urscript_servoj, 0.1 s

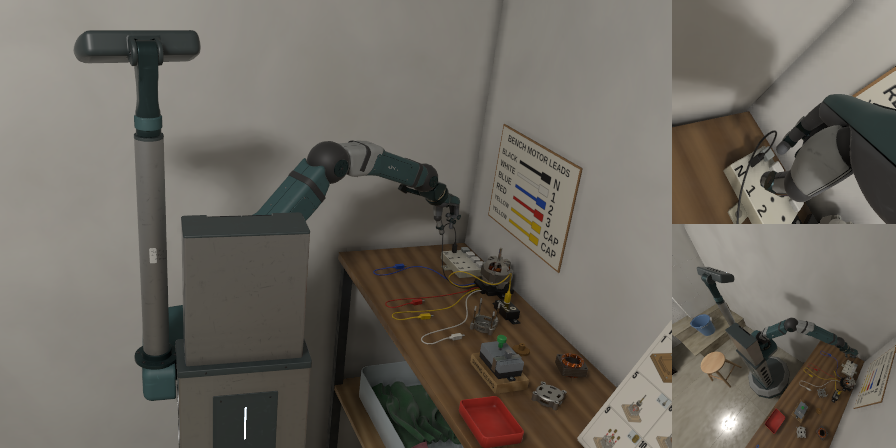R joints 62 41 72 21 -2, 413 -647 117, 6 -15 -99, 48 -86 16, 14, tips 15 26 124, 15 68 126, 6 43 74. Torso joints 510. Base. Camera -1345 159 943, 88 -24 -40, -23 -97 7
servoj([1.0903, 0.7144, 1.2500, 0.3671, -0.0336])
rq_move(217)
set_thumb([0.015, 0.026, 0.124])
set_index([0.015, 0.068, 0.126])
set_middle([0.006, 0.043, 0.074])
set_torso([0.510])
set_base([0.000, 0.000, 0.0000])

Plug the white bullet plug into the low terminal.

servoj([1.0659, 0.6565, 1.3773, 0.2497, -0.2910])
set_index([0.015, 0.068, 0.125])
set_middle([0.006, 0.044, 0.073])
set_base([0.000, 0.000, -0.0001])
